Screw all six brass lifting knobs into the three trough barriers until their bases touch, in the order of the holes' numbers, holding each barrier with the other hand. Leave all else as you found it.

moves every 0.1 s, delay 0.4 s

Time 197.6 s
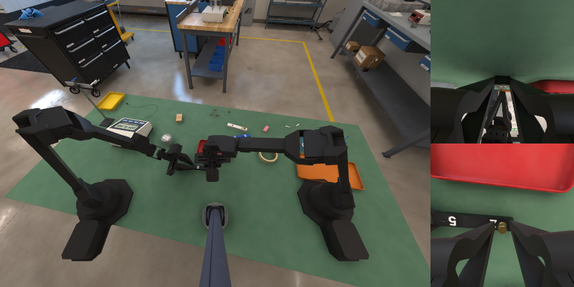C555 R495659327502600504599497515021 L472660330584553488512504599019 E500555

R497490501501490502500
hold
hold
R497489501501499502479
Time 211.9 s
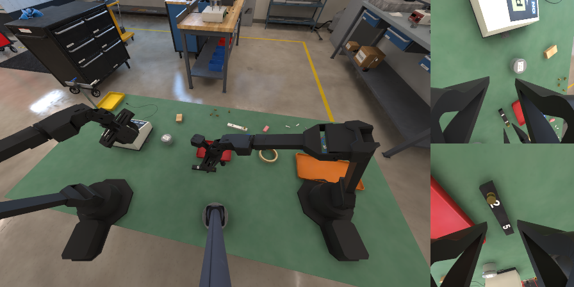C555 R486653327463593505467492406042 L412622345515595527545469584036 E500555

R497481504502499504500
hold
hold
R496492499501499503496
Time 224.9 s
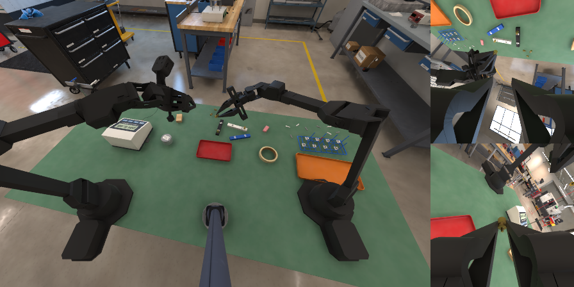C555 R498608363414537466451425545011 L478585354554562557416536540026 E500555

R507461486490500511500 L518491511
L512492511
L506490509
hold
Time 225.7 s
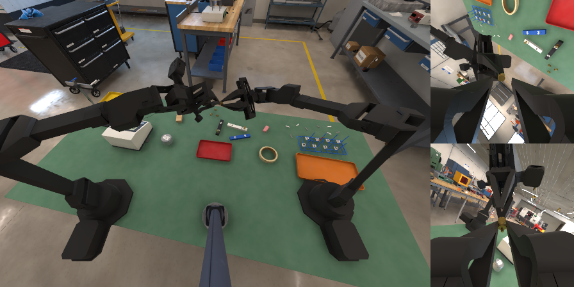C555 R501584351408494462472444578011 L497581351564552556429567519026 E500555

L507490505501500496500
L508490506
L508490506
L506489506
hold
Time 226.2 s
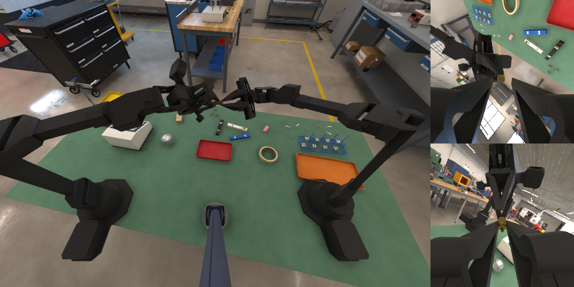C555 R501583351408494462472444578011 L498581351564552556429568519026 E500555

hold
hold
hold
L500486503502500496474
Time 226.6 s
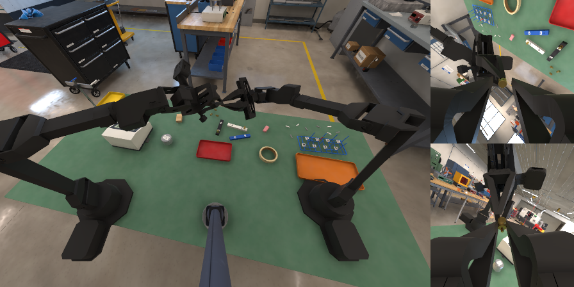C555 R501583351408494462472444578011 L500582352565552556429568519026 E500555

hold
hold
hold
hold
hold
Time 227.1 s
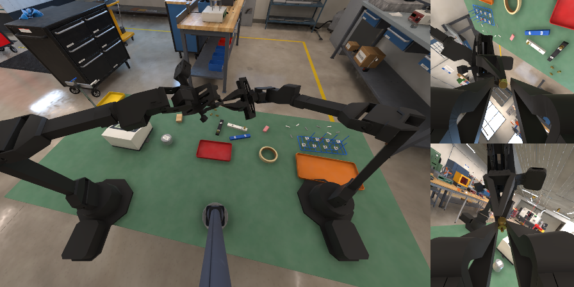C555 R501583351408494462472444578011 L501582353565551556430569519018 E500555

hold
hold
R502486493501499502515
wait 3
L499488502
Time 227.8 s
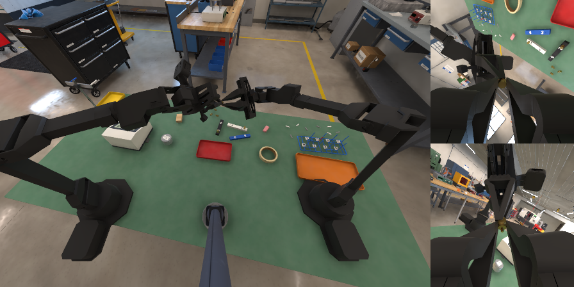C555 R501583351408494462472444578011 L501582353565551556430569519011 E500555

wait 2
R508487498502500502500 L494485496501500498500
R515490503503501502500 L488483490500500498500
R524495509506501502500 L481484484497498497500
R531501513511501501503 L476487481492496494500
R529518514521500498500 L472500483484490492500
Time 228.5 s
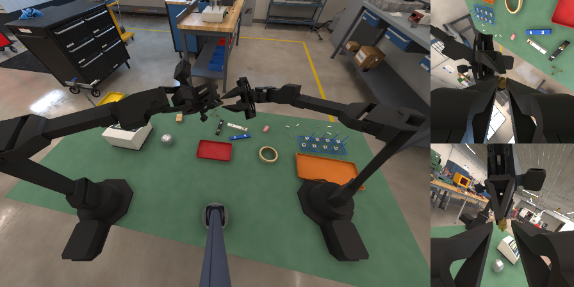C555 R501583351408494462472444578026 L501582353565551556430569519011 E500555

R523535512531498495504 L469514489477485491500
R517546509542495493500 L468526490472480491500
R514553508550491491503 L467532491469477491500
R515556509554488490500 L466535490468475492500
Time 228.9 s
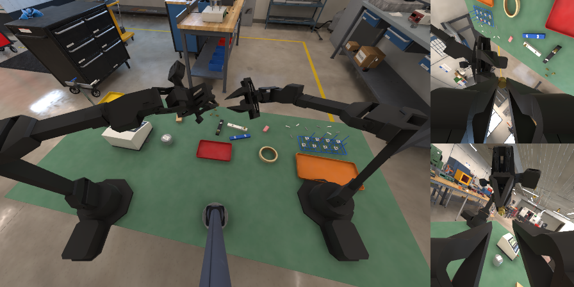C555 R507586354407497462471441575029 L496582350564554555430571513011 E500555

R517556512556484490504 L465535489468474492500
R520554516556480490500 L465534487469472493500
R524552520555476490503 L465534485469471494500
R527548522553472490500 L466533483470470495500
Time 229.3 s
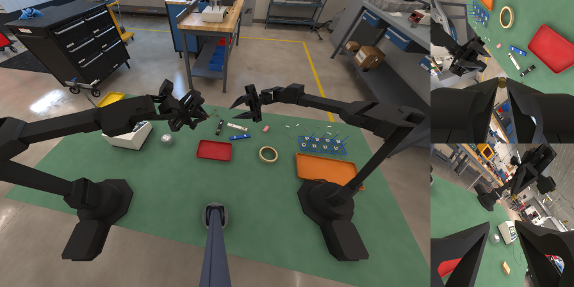C555 R513602356411522460462416540035 L488594346557566549437573474011 E500555

R531545524551469490500 L465532482471469495500
R534541527549466489500 L465531480472468496500
R536538530547464488500 L464531478472468497500
R537533534545461487500 L466530476473468498500
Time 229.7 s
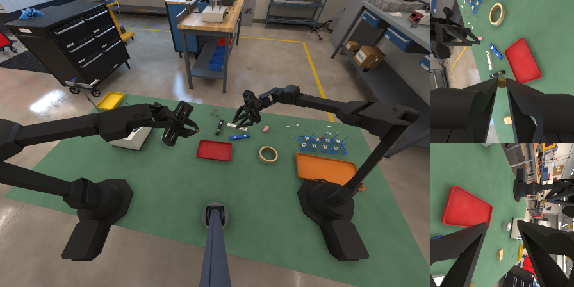C555 R519622359424555464451416476042 L477608342547579539456559433011 E500555

R537528536542459487500 L468527476475469499500
R537523537539457486500 L474520480481474499500
R535518537535459486500 L481512485486481499500
R529511533528466488500 L488504492492488499500
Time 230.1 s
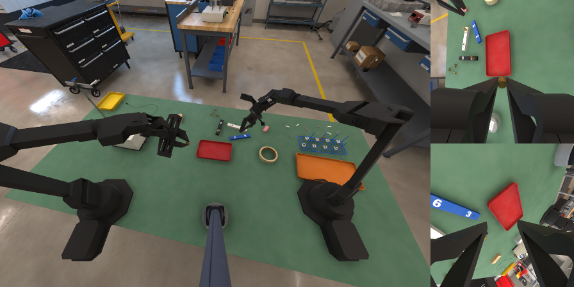C555 R530638366445580474464449422042 L466621335537589526486533407011 E500555

R521504526520475491500
R512498519513485495500
R505495513
hold
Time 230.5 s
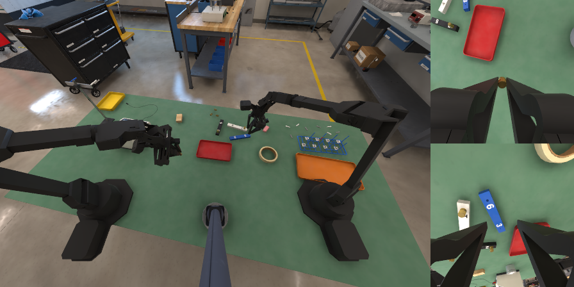C555 R542648375468594489503489401042 L459629329530594515512512402011 E500555

L500493501
R498493506503500501497
R497500502502499501497
R495508498501499501500
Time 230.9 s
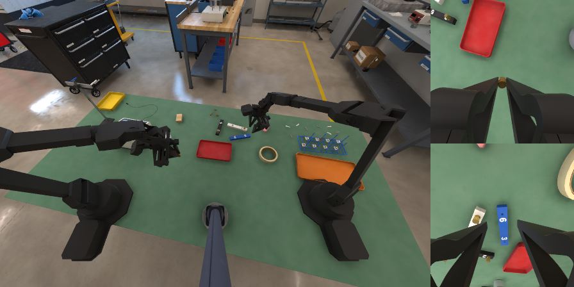C555 R546650379476597495520500402042 L458630328529595514515510402011 E500555

R494517496500499501496
R493523494499498501495
R492523496
R493521498
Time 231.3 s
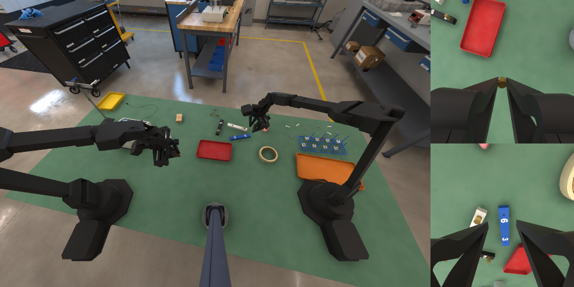C555 R546650380477597496520501402039 L458630328529595514515510402011 E500555

R495516499
R496510499
R496504499
R496500500
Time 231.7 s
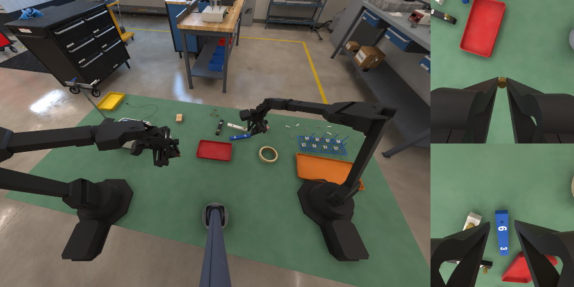C555 R545658378477597495521500402034 L458630328529595514515510402011 E500555

hold
hold
R497496500501499501466
hold
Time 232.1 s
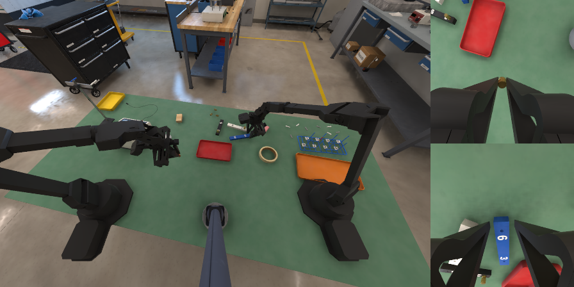C555 R545662378477597494521500402034 L458630328529595514515510402011 E500555

hold
hold
hold
hold
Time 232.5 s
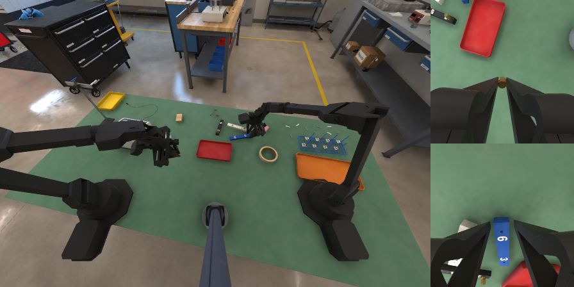C555 R545663378477597494521500402028 L458630328529595514515510402011 E500555

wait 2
R498483505503501502500
R500470509505501502500
R499457508
R496445506505501503500
R488440498
R480441486
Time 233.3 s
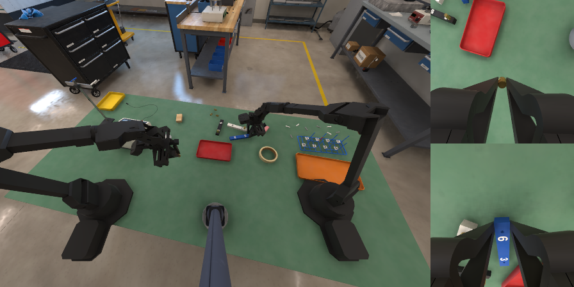C555 R545663378477597494522499402019 L457630328529595514515510402011 E500555

R470448470503500502500
R461455456
R458464447503499502500
R459472442
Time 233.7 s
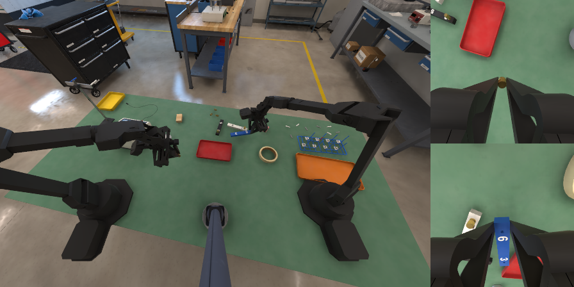C555 R545652377477597495520500402019 L457630328529595514515510402011 E500555

R462482439503500502500
R465490439
R469499439
R473507440503500502500
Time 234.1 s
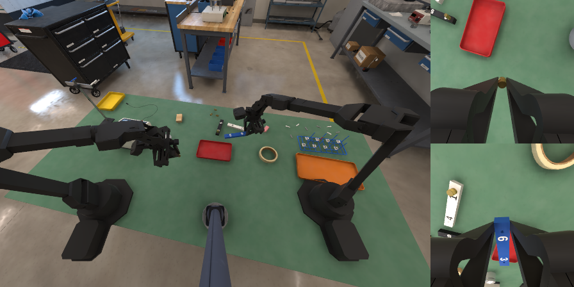C555 R534643364477597495519500402019 L457630328528595514515510402011 E500555

R480519446502500501500
R487530455501500501500
R492535468
R495538480500500501500
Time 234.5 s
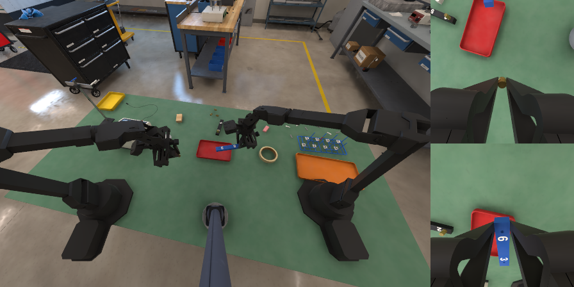C555 R524644345478597496519500402019 L457630328528595514515510402011 E500555

R496533489
R497525495500500501500
R497515498
R498508498
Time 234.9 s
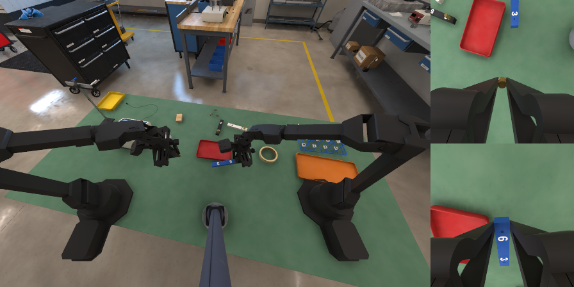C555 R520654331478598497519501402019 L457630328528595514515510402011 E500555

R498503498
hold
hold
R499500498500499501519
